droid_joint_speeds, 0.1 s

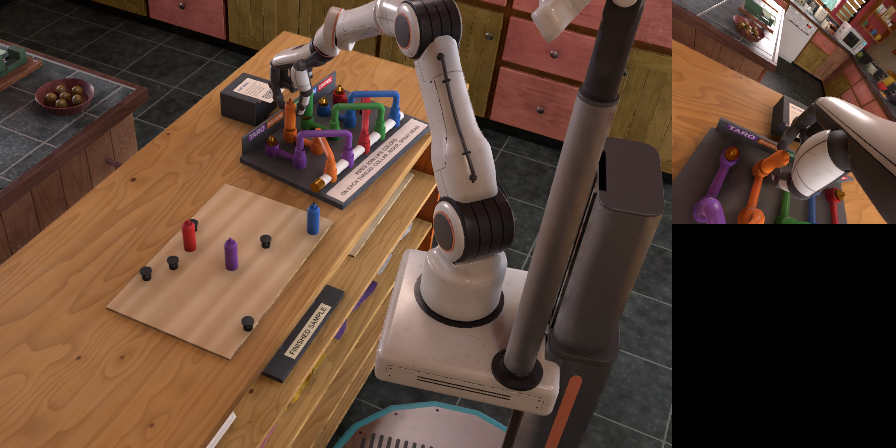R joints 54 37 86 26 31 -58, 548 -543 118, 1 -1 -100, 87 -50 1, 16, tips 17 41 176, 27 92 177, 9 63 99, -14 58 88, -31 58 79. Torso joints 575. Base. Camera 84 1125 1234, 15 -74 -65, -97 -23 5

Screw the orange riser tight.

[0.00, 0.00, 0.00, 0.00, 0.00, 0.00, 0.97, -0.037, 0.026, 0.001, 0.029, -0.031, 0.002, 0.000, 0.000, 0.000, 0.000, 0.000, 0.000, 0.000, 0.000, 0.000, 0.000, 0.000, 0.000, 0.00]
